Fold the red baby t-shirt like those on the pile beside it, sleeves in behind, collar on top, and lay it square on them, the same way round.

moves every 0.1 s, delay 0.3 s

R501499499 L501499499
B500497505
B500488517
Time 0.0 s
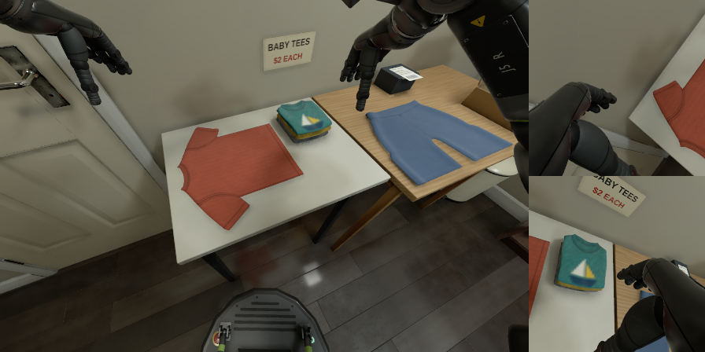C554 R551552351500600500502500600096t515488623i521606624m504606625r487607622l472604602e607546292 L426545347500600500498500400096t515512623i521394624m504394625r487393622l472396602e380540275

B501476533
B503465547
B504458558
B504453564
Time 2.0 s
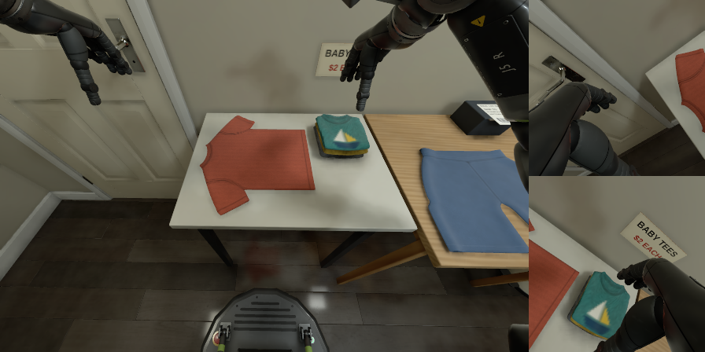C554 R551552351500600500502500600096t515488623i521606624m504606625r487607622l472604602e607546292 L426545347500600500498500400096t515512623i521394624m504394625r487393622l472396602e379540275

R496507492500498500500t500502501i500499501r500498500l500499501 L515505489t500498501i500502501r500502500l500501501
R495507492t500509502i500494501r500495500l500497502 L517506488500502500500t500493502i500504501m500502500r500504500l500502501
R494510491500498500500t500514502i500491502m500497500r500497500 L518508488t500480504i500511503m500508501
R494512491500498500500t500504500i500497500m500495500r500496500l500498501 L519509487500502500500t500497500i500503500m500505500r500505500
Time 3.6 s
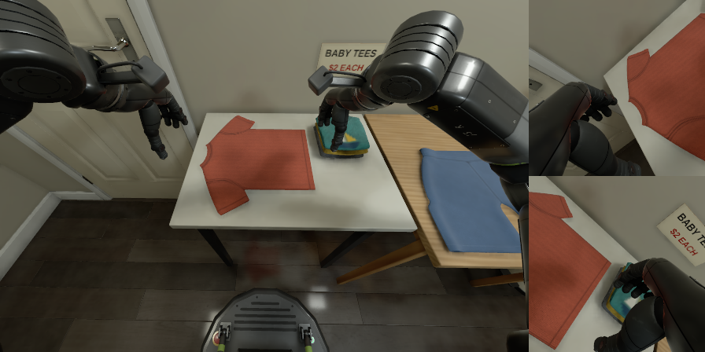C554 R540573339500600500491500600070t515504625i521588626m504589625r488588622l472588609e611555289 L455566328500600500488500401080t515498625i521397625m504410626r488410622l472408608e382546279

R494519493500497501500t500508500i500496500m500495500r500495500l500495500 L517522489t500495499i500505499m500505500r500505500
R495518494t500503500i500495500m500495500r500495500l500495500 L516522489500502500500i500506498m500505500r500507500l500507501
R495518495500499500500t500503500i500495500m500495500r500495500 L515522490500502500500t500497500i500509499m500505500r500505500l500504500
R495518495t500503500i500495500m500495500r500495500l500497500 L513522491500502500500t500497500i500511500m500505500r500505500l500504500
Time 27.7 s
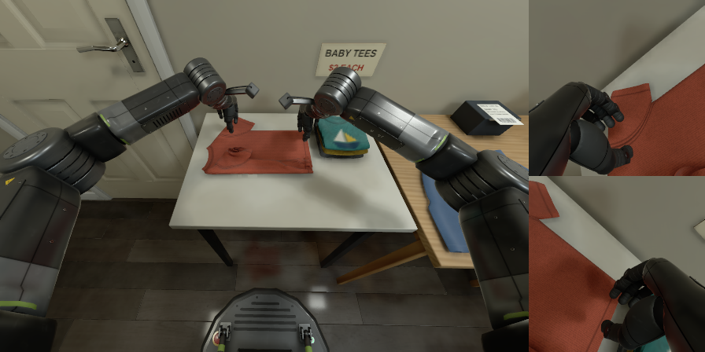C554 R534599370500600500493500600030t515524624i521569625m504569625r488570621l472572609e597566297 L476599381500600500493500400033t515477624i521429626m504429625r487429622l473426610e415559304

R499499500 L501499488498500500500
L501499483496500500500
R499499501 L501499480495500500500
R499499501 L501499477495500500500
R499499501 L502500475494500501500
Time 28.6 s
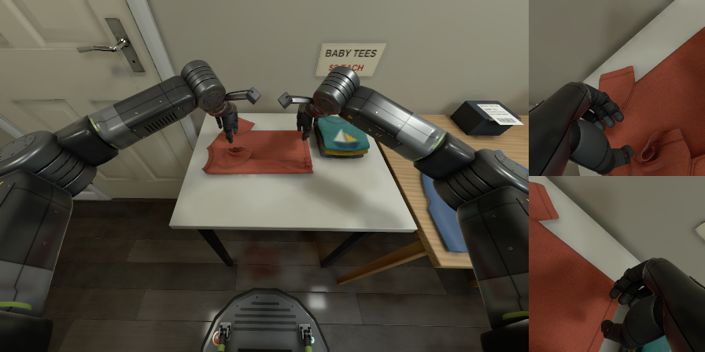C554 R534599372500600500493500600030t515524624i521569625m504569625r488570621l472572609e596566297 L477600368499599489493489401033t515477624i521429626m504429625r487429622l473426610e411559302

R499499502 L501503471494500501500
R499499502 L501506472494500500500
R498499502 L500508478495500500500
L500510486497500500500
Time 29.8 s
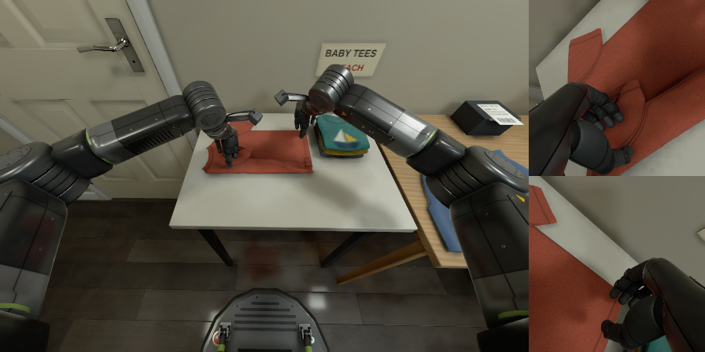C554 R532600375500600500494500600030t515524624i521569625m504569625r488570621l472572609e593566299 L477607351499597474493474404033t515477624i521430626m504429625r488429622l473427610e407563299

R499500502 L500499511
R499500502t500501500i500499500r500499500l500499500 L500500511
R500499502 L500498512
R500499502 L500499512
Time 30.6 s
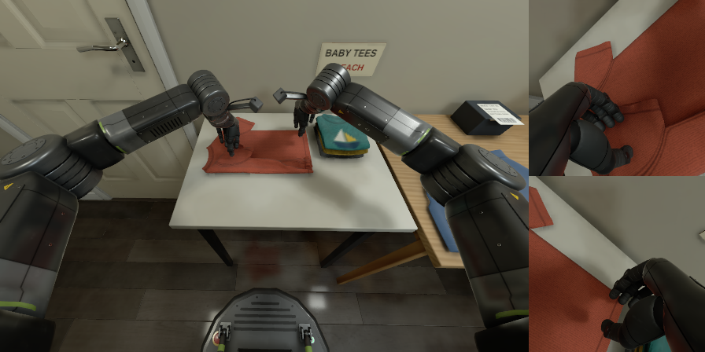C554 R532601377500600499495501600029t515525624i521568625m504569625r488569621l472571609e591566300 L477607362499596474493474404033t515477624i521430626m504429625r488429622l473427610e413561302

R500500502 L501498512
R500500502 L500498512
R500500502 L500496511502501500500
R500500502m500499500 L500494511504502500500t500499500m500501500
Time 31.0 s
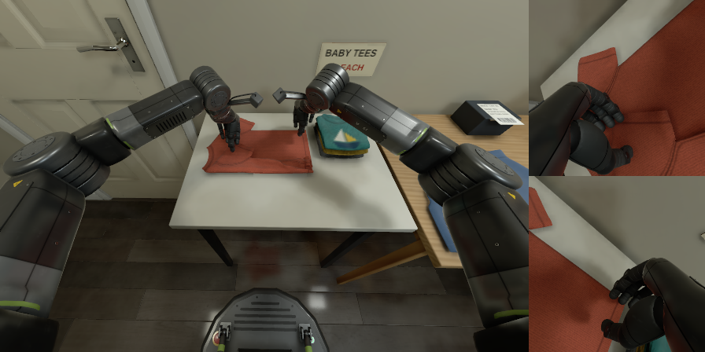C554 R532601379500600499495501600029t515525624i521568625m504569625r488569621l472571609e590566300 L477607367499597474493474404033t515477624i521430626m504429625r488429622l473427610e416561304

R500500501 L500492514505502500500
R500500501 L500491518506502500500
R500500501 L500492521507502499500
R500500502 L499494523507503499500
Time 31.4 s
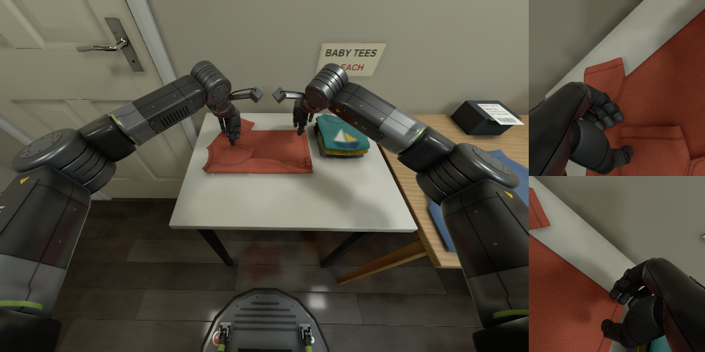C554 R532602380500600499495501600028t515525624i521568625m504569625r488569621l472571609e589566300 L477606373498597477491477403032t515477624i521430626m504429625r488429622l473427610e418560305

R500500502 L499497524507503499500
R501500501 L500498525507503499500e513497504
R501500500 L500499525506503499500e515497504
R501500500 L499498525506502499500i500501500
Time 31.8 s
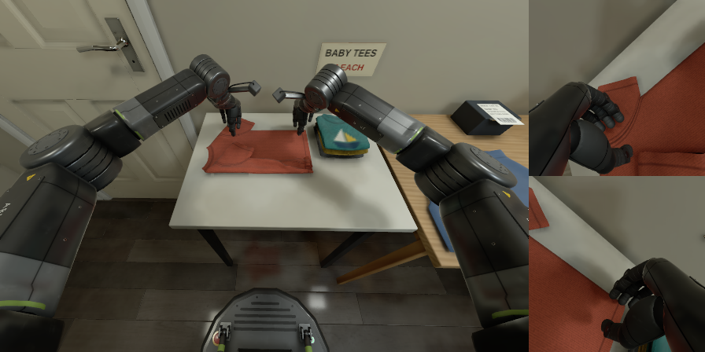C554 R532603381500600499495501600028t515525624i521568625m504568625r488569621l472571609e589566301 L477603383498599486488486402031t515476624i521430626m504430625r488429622l473427610e421559306

R500501501 L500499523505502499500
R500500501 L500499521505502499500
L499498517505502500500
R500499500 L499498513504502500500
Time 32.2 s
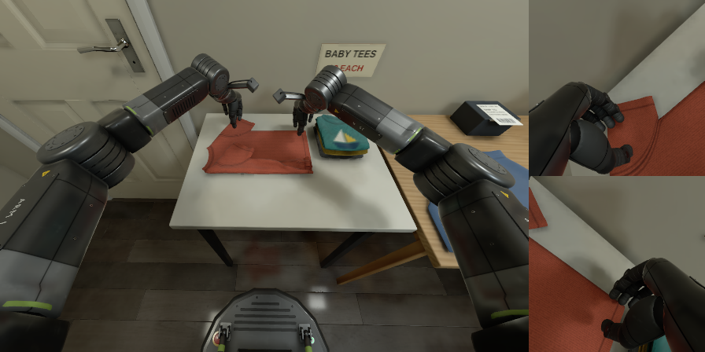C554 R532603382500600500495500600028t515525624i521568625m504568625r488569621l472571609e588566301 L477604394500600494484494401031t515476624i521430626m504430625r488429622l473427610e427559308

L500498507
hold
hold
hold
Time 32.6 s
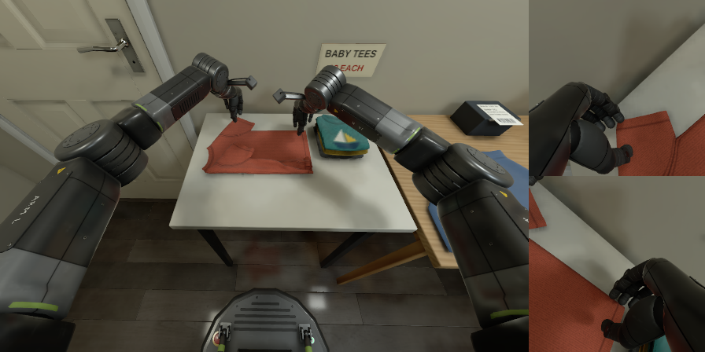C554 R532604383500600500495500600028t515525624i521568625m504568625r488569621l472571609e588566301 L477604402500600499480499402031t515476624i521431626m504430625r488429622l473427610e433559309

hold
hold
L500499498
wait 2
L499499498
hold
R500499499
R500501499 L500501499
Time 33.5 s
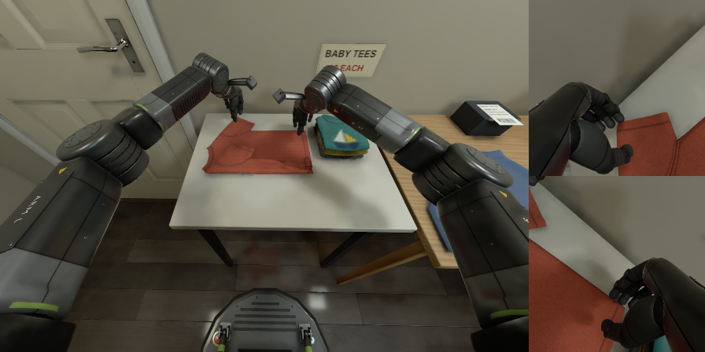C554 R532604383500600500495500600028t515525624i521568625m504568625r488569621l472571609e588566301 L477604402500600500481500402031t515476624i521431626m504430625r488429622l473427610e434559309

R501504499 L500503499
R502507499 L500506499
R502508500 L500507499
R501508500 L500508499
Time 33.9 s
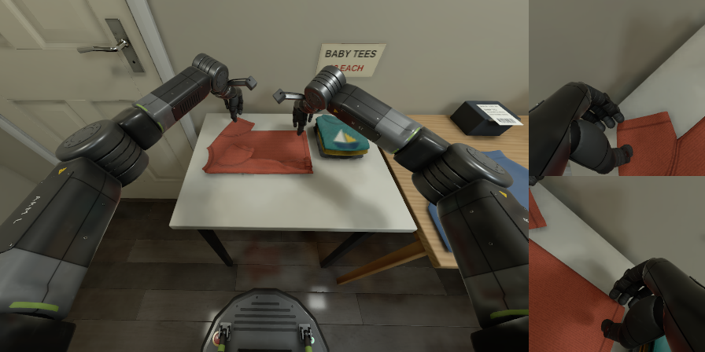C554 R532604383500600500495500600028t515525624i521568625m504568625r488569621l472571609e588566301 L477604402500600500481500402031t515476624i521431626m504430625r488429622l473427610e434559309

R501507500 L500508500
R501506499 L500507500
R501505499 L500505499
R501503499 L500503498
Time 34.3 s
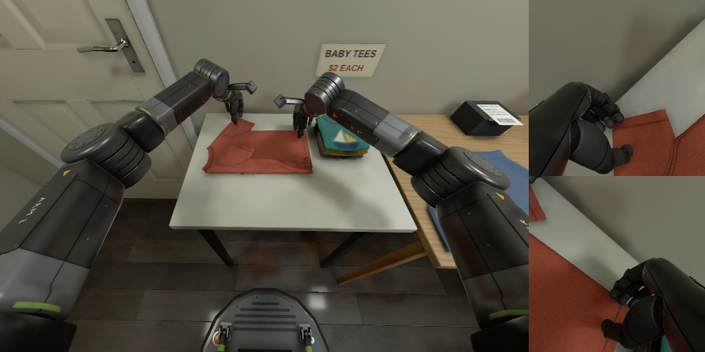C554 R533608383500600499495501600028t515525624i521568625m504568625r488569621l472571609e588568300 L477608402500600500481500402031t515476624i521431626m504430625r488429622l473427610e434561309

R500502499t500502500i500498500m500498500r500498500l500498500 Lt500497500i500502500m500503500r500503500l500502500
R500501498t501508498i500497499r500494500l500494500 Lt501491498i500504499m500502499r500507500l500507500
R500501497t502518495i499492498m500496499 L499502497t502481495i500510498m500505499
Rt503529490i499486496m500493498r500495500 L499502496t503470489i499516495m501508497r500505500l500506500
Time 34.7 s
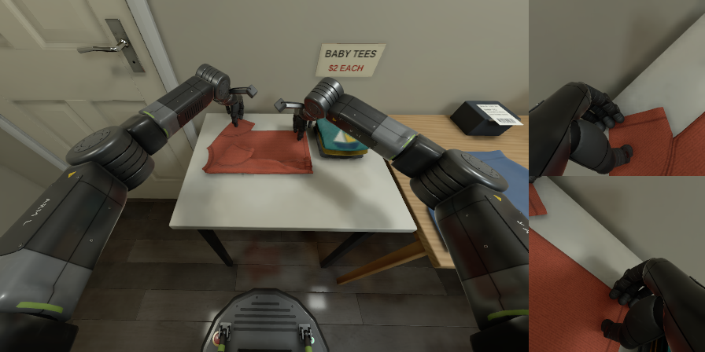C554 R533610383500600500494500600028t515525624i521568625m504568625r488569621l472571609e588569300 L477610402500600500481500402031t515476624i521431625m504430625r488429622l473427610e435562309

R500500497t504532485i499483494m500491496l500498500 L499501496t504469486i499518494m501509497
R500499496t503525487i500485494m500491497r500498500l500498500 L499500496t503477488i499514494m500508497r500503500l500503500
R500499496t503519490i500485495m500493498r500497500l500497500 L499499495t503480490i500515495m500506499r500503500l500503500
R500499496i499483494r500497500l500496500 L499499495t503480489i500516494m500505499r500504500l500503500
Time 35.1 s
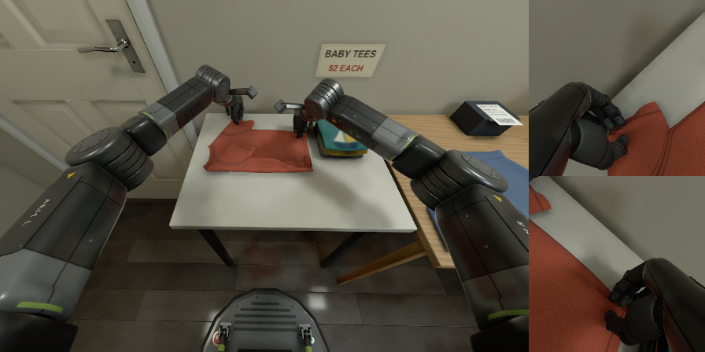C554 R533611383500600500495500600006t517541620i520561623m504564624r488563621l472565609e588569300 L477611402500600500481500402006t516459620i521440623m504435624r488436622l473434610e434562309

R500499496t502518490i499482494m500494499r500496500l500496500 L499499496t503479489i500518494m500505499r500503500l500503500
Rt502519489i499481493m501494498r500496500l500496500 L499500497t503480489i499519493m500506499r500504500l500504500
R500499497t503520489m501494498 L499500497t503480489
Rt503521488i498480492m501493497r500497500l501497500 L500500496t503478488i498521492m500507498r500503500l500504499
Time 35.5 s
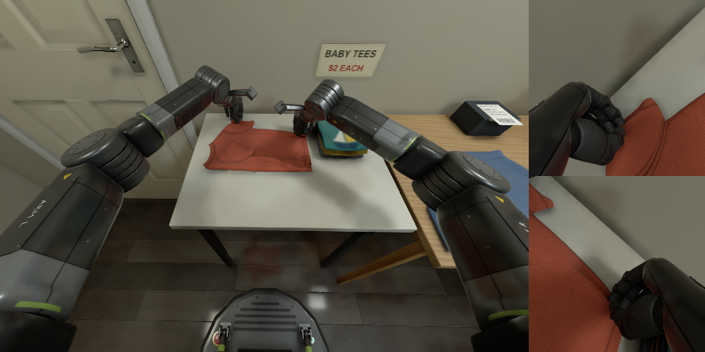C554 R533611381500600500495500600000t517550618i521560624m504557622r488560621l472562609e589569300 L477610401500600500481500402000t517452618i521440624m504442622r488440622l473438610e432563308

R500500498t502520489m500493498 Lt502479488r500503500
Rt502518490i499481493r500498500l500498500 Lt502480490i496520493r500503500l500503500
R500500499t503516492i501482493r500498500l500498500 Lt501484492i494517493m501506498r500503500l500502500
Rt503519490i500479492m500493497r500498500l500498500 Lt501482490i494518492m501506498l500502500
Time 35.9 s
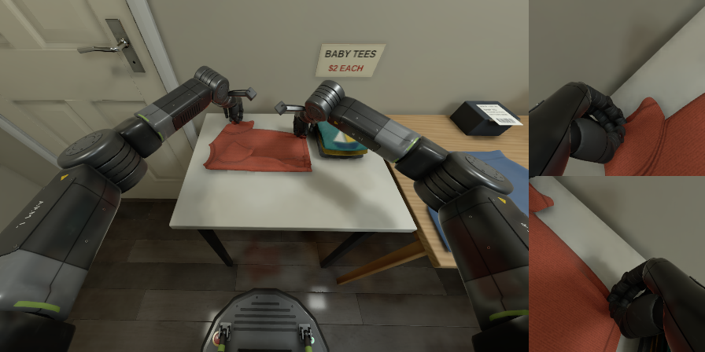C554 R533611381500600500495500600000t517550618i521559625m505556623r488556621l472558609e590569299 L477610400500600500481500402000t518451619i524441625m504444623r488444622l472442610e431563308

Rt503521488i497478491m500492497r500498500l500498500 Lt504478487i497523490m501508497r500502500l500502500
Rt503521487i498477490 Lt504477486
Rt505522486i501476489m501491496r500499500l500499500 Li498524489m501509496
Ri500475489m501491496r500498500l500498500 Lt504476485r500501500l500501500
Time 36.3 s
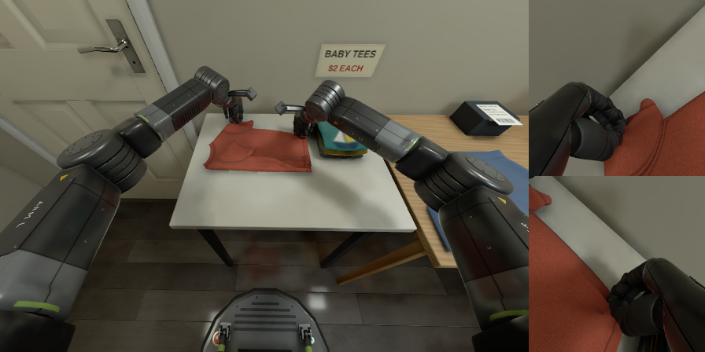C554 R533610381500600500495500600000t517552618i521559625m504555624r488554622l472556609e590570300 L477610400500600500481500402000t516449619i522442626m504444624r487447622l472445609e431563308

Ri496478490m501490496 Lm501510496
Li497524489
Rt504522486m501490495r500499500
R500500499i496479490r500499500l500499500 Lt504475485r500501500l500501500
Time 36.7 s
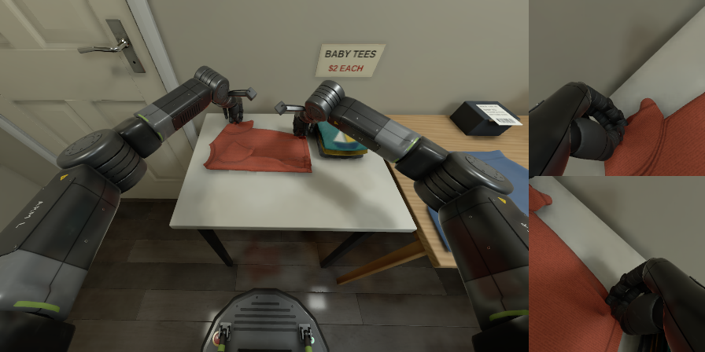C554 R533610381500600500495500600000t517554618i523557625m504554624r488552622l472554609e590570300 L477610400500600500481500402000t516450619i523442626m504445624r487448622l472446609e431563308

Rr500499500
Rr500499500 Li498525489
Lm501510495
Lt504475484r500501500
R500499499 L498501498t505474484i498526488m501511495l500501500
R500498499501500500500 L498498498
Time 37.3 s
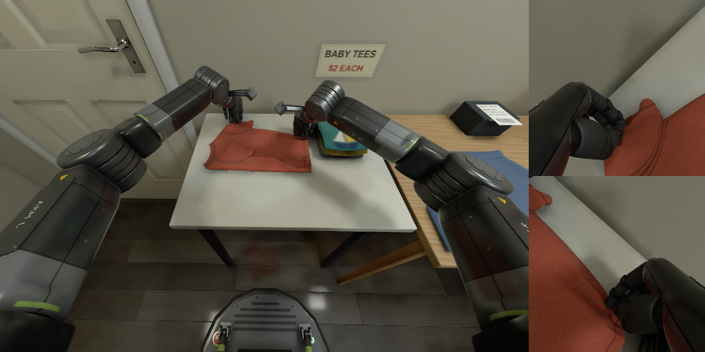C554 R533611381500600500495500600000t514556617i523554625m503550623r488550622l472552609e590570300 L477610400500600500481500402000t516449620i521442626m503445625r487450622l472448609e431563308

R500496499 L499495497501500500500
R499493499501500500500e499502500 L500490496
R499491498 L499487494502499500500
R499491497502500500500 L500486493r500501500e492493499
R500491498503500500500 L500488492502499499500t504474483
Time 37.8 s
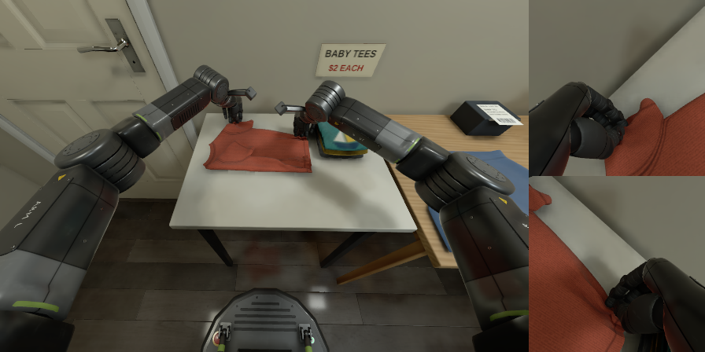C554 R533610380500600500495500600000t514556617i523554625m503550623r488549622l472552609e590569299 L477609399500600500480501402000t516449620i523442626m503445625r487451622l472449609e430563308

R500492498503500500500 L500488492503499499500
R500493497503500500500 L499490492503499499500
R500494497503500500500 L500491493
R500495498 L500494494501500500500
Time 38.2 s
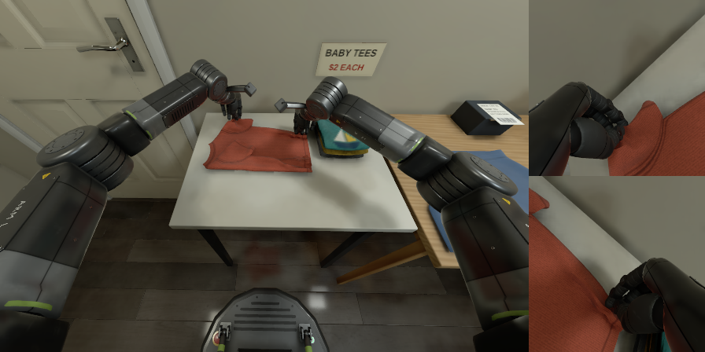C554 R533607380500600503495497600000t514556617i523554625m503550623r488549622l472552609e591569299 L477604397501600503482503402000t516449620i523442626m503446625r487451622l472449609e425560307

hold
hold
Rt505515491i497483492m501495498r500501500l500501500
Rt503508496i498487495m501497499
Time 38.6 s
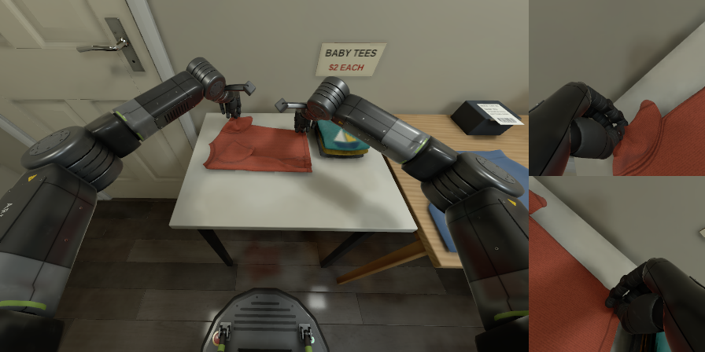C554 R533605379500600507495493600000t514556617i523554625m503550623r488549622l472552609e593569298 L477601394501600506483507402000t516449620i523442626m503446625r487451622l472449609e421560306

Rt502505497i499489496m501498499r500502500
R500499499t502497500i500494498m500501500r500503500l500503500
R500500500500501500500t499484504i499501501m500506501r500507500l500506500
R500500501t499478505i500507502m500509502r500509500l500507500
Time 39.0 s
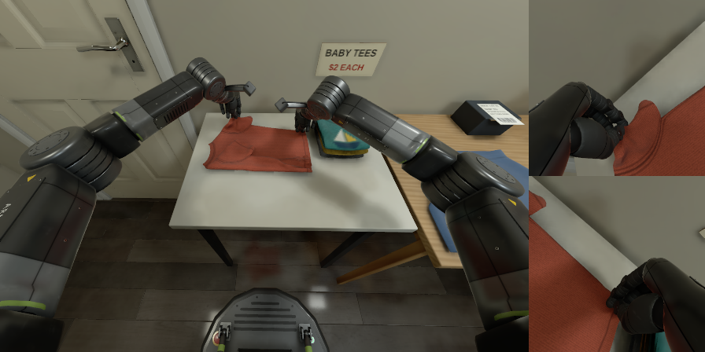C554 R533604379500600507495493600000t514556617i521555625m503551624r488550622l472552609e593569298 L477601394501600506482507402000t516449620i523442626m503446625r487451622l472449609e421560306

R500499501t499479505m500509502l500507500
R500499501500501500500t499484503i500508501m500508501r500507500l500507500
R500499501i499505500r500504500
R500499501499501500500t500494501i498505499m501505500r500505500l501506500
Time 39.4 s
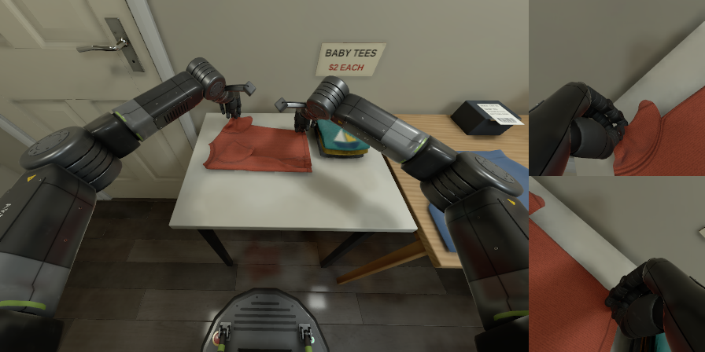C554 R533605380500600506495494600000t514546619i523556626m503555624r488556621l472558609e592569298 L477601394501600506482507402000t516449620i523442626m503446625r487451622l472449609e421560306

R500499501t501496501m501504500r500504500
R500499501t501495501i499504499m500505500r500505500l500505500
R501499501500501500500t501496501i500504500m500504500r500504500l500504500
R500499501t501496501i499504499m500505500r500505500l500505500
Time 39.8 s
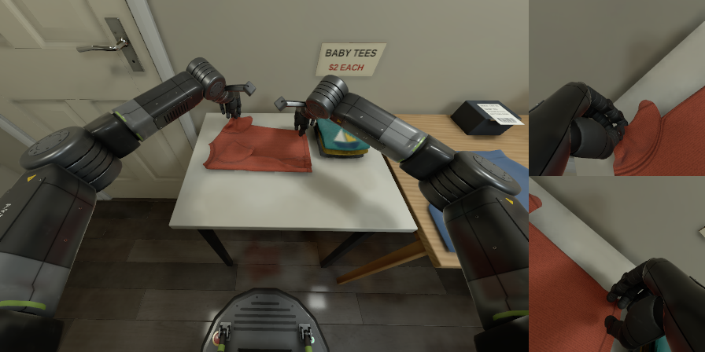C554 R533605380500600506497494600018t513530623i522564627m504563625r488563621l472565609e591569299 L477601394501600506482507402000t516449620i523442626m503446625r487451622l472449609e421560306

R500499501t501496501i499504499m500504500r500504500l500505500
R500500501499501500500t501496501i499505500m500505500r500505500l500505500
Rt500497500m500503500r500503500
R500501499i500502500
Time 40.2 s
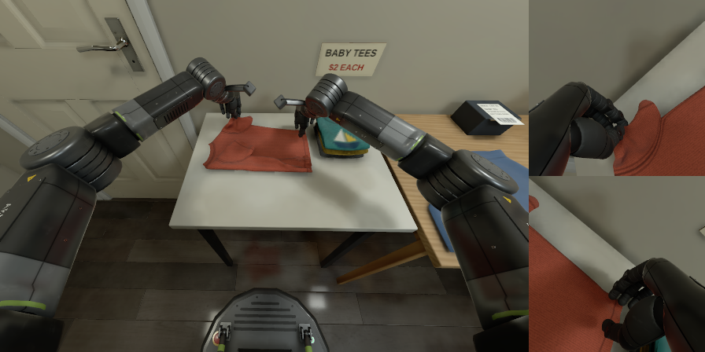C554 R533605381500600505498495600028t514525624i522568626m504568625r488569621l473570609e591568299 L477601394501600506482507402000t516449620i523442626m503446625r487451622l472449609e421560306

R500503499
R500505499 L500498499
R500506499
R500506499
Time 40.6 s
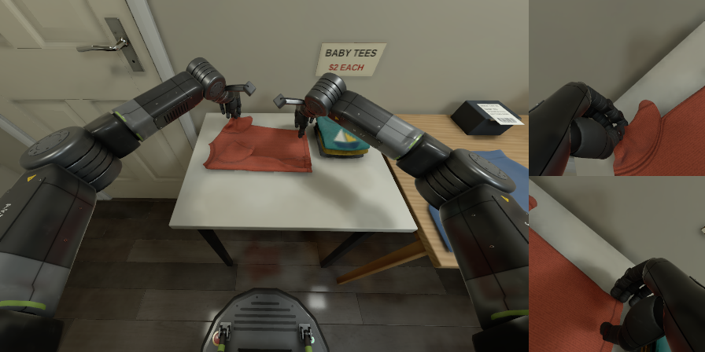C554 R533605382500600504499496600036t515521624i521573626m504573625r488573621l472575609e590568299 L477601394501600506482507402000t516449620i523442626m503446625r487451622l472449609e421560306

R500506499
R500505499
R500503499
R500502499
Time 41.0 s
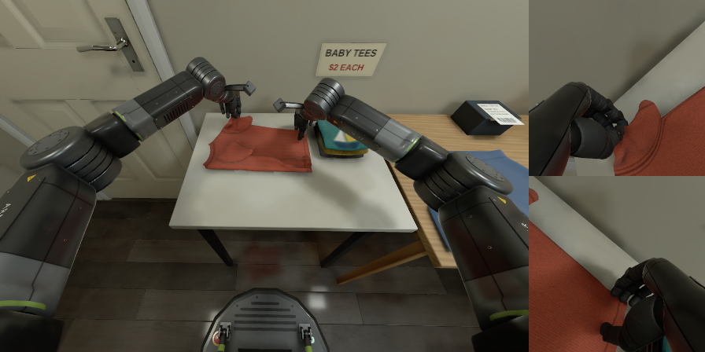C554 R533608382500600504499496600037t515521624i521573625m504573625r488573621l472575609e590570299 L477601394501600506482507402000t516449620i523442626m503446625r487451622l472449609e421560306

R500502498t500501500r500497500l500497500
Rt501510498i500496499m500497499r500494500l500494500
R500502497t502520495i500490498m500494498l500495500
R500502497t503532489i500484496m500491497
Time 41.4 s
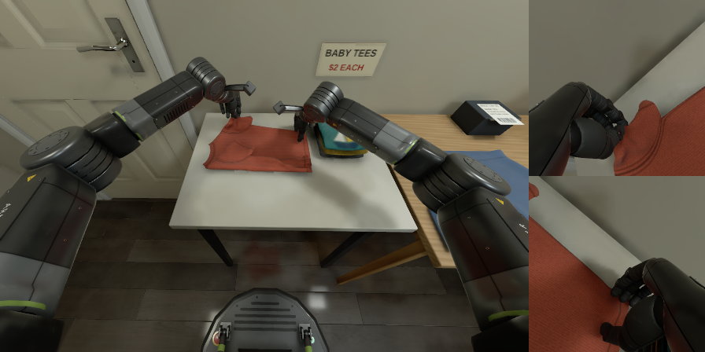C554 R533610382500600504499496600037t515521624i521573625m504573625r488573621l472575609e590570299 L477601394501600506482507402000t516449620i523442626m503446625r487451622l472449609e421560306

R501501497t504533486i500481495m500490497r500498500l500498500
R501499497t503522490m500491498r500497500l500496500
R500498496t502512495i499488497m500493499r500495500l500495500
R500499496t501510497i499488497m500495500r500495500l500494500
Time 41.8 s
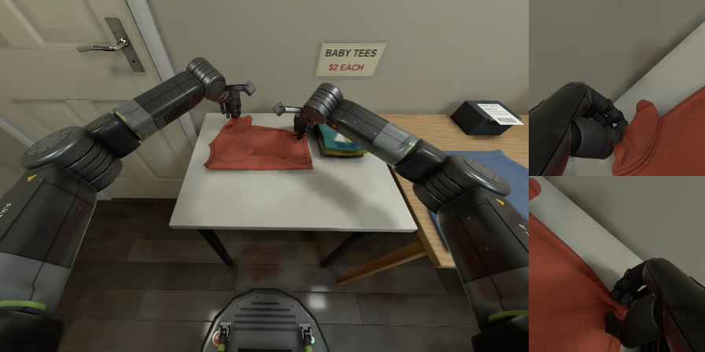C554 R533611381500600504499496600011t516539620i521564623m504567623r488567621l472570609e590571299 L477601394501600506482506402000t516449620i523442626m503446625r487451622l472449609e421560306

R500499497t501508497i499489497r500495500l500495500
R501499497t501506498r500496500l500496500
R501500497t500505499i500489497m500496500r500496500l500496500
R500500497t500503500i500490498m500497500
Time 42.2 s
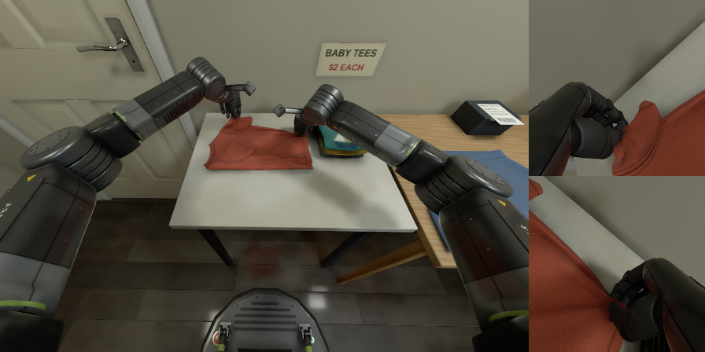C554 R533610380500600504499496600000t517548618i521561624m504560623r488563621l472565609e591571298 L477601394501600506482507402000t516449620i523442626m503446625r487451622l472449609e421560306

R500500496t501511496i500487496m501495499r500498500
R500500496t501512494i499486495m501494498r500498500l501498500
R500500496t502518491i499482493m501492497r500498500
Rr500498500
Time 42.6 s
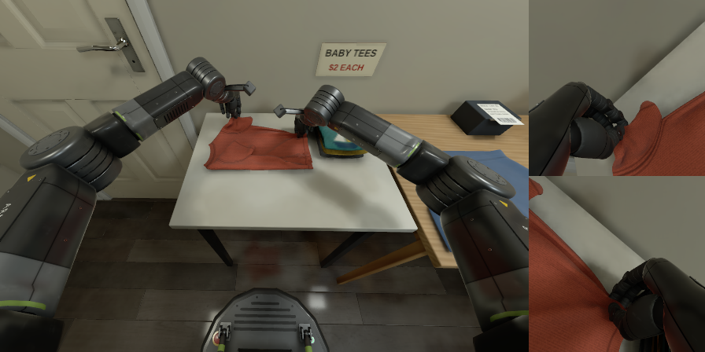C554 R533610379500600505499495600000t517547619i521561625m504559624r488558622l472560609e592571298 L477601394501600506482507402000t516449620i523442626m503446625r487451622l472449609e421560306

R500500497l500499500
Rt502519490i498481493m500492497r500498500l500498500
Rt503524486i498478491m500490496
Ri498477491
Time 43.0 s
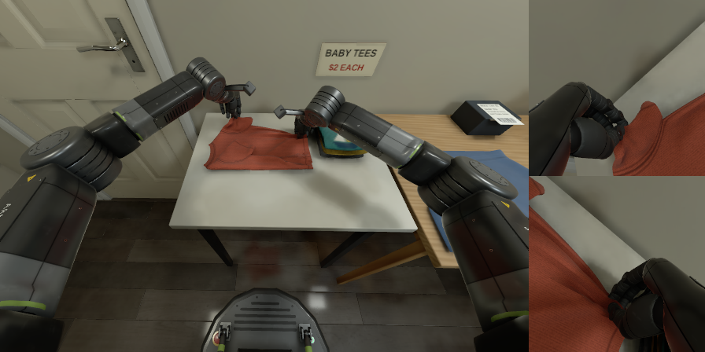C554 R534610378500600505499495600000t517548619i522561625m505558624r488556622l473558609e592571298 L477601394501600506482507402000t516449620i523442626m503446625r487451622l472449609e421560306

Rt503525485i498477490m500490495r500499500l500499500
Rt503525485i495478491m500489496r500498500l500499500
Rt503526485i492481492l500498500
Ri492483492
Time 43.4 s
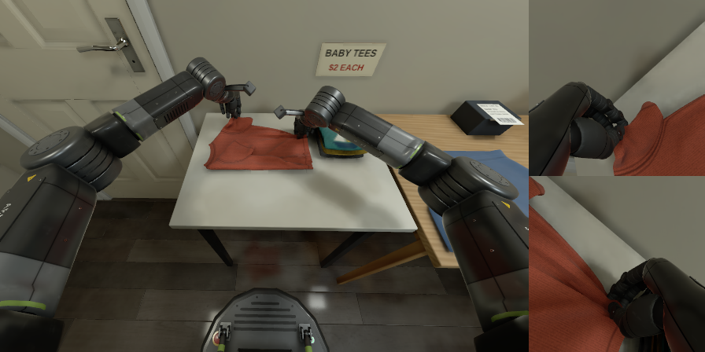C554 R534610378500600505499495600000t517548620i525559625m504557624r488554622l473556609e592571298 L477601394501600506482507402000t516449620i523442626m503446625r487451622l472449609e421560306

Ri498479490m502487494r500499500l500498500
Rt508526484i498478490m502486494r500498500
Ri494480491
Rl500499500
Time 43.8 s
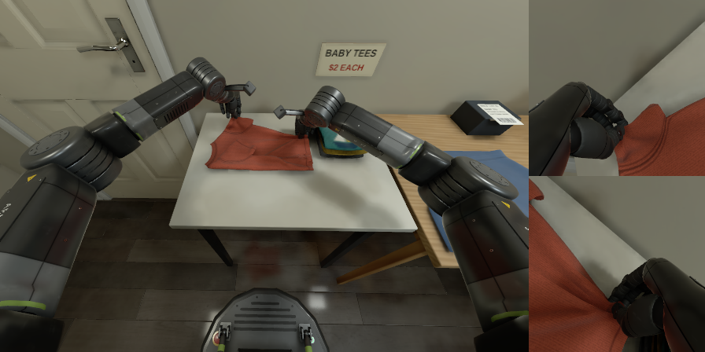C554 R533610378500600504499496600000t512550619i521557625m502558626r488552622l473554609e592571298 L477601394501600506482507402000t516449620i523442626m503446625r487451622l472449609e421560306

Ri496479490
R500501499r500499500
hold
hold
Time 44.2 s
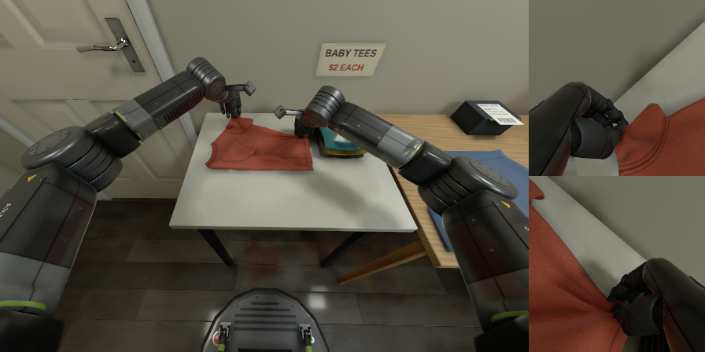C554 R533610378500600504499496600000t511550619i521556625m502558626r487551622l472553609e592571298 L477601394501600506482507402000t516449620i523442626m503446625r487451622l472449609e421560306

R500500499m502485493 L500496496501499500500
R500498499501500500500 L500493493502499500500
R500497499 L499490491503499499500
R500495499 L500489489503499499500
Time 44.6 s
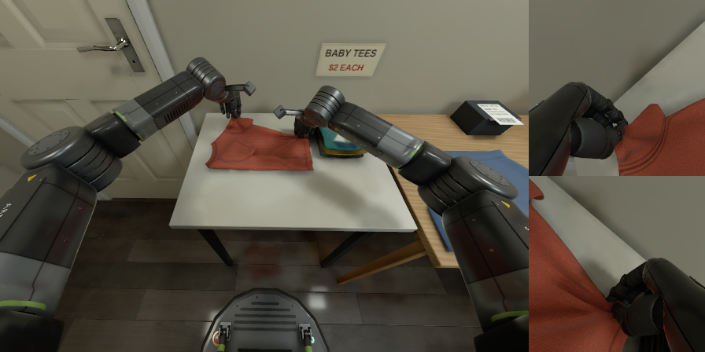C554 R533610378500600505499496600000t512550619i523556625m503558626r487550622l472552609e592571298 L477601394501600506482507402000t516449620i523442626m503446625r487451622l472449609e421560306

R500493498502500500500 L500489487503499500500
R500493498 L501490486503499500500
R500494498502500500500 L500491485504499499500
R500494498502500501500 L500493484504499499500
